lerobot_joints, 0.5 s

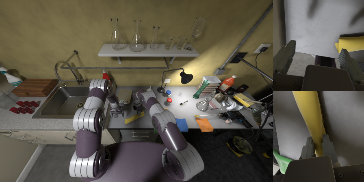R joints -22 81 4 58 0 54 -90, 477 -25 842, -27 -11 -96, 89 36 -29, 20. L joints -1 49 24 91 1 21 1, 428 179 888, -10 0 -100, 1 -100 0, 92. Torso joints 824. Base. Head 0 48. Camera 23 1 1698, 67 0 -74, 0 -100 0
{"right_j1.pos": -21.6, "right_j2.pos": 80.9, "right_j3.pos": 3.8, "right_j4.pos": 58.1, "right_j5.pos": -0.2, "right_j6.pos": 53.7, "right_j7.pos": -90.4, "right_grip.pos": 21, "left_j1.pos": -1.4, "left_j2.pos": 49.3, "left_j3.pos": 24.0, "left_j4.pos": 91.3, "left_j5.pos": 1.1, "left_j6.pos": 21.0, "left_j7.pos": 0.8, "left_grip.pos": 98, "t1.pos": 824.0, "forward.pos": 0.0, "left.pos": 0.0, "turn_left.pos": 0.0, "pan.pos": -0.1, "tilt.pos": 48.0}

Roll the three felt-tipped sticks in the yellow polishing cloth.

{"right_j1.pos": -21.5, "right_j2.pos": 83.3, "right_j3.pos": 2.9, "right_j4.pos": 55.4, "right_j5.pos": 0.0, "right_j6.pos": 55.3, "right_j7.pos": -90.6, "right_grip.pos": 19, "left_j1.pos": -1.4, "left_j2.pos": 49.3, "left_j3.pos": 24.0, "left_j4.pos": 91.3, "left_j5.pos": 1.1, "left_j6.pos": 21.0, "left_j7.pos": 0.8, "left_grip.pos": 98, "t1.pos": 824.0, "forward.pos": 0.1, "left.pos": -0.1, "turn_left.pos": 0.0, "pan.pos": -0.2, "tilt.pos": 48.0}
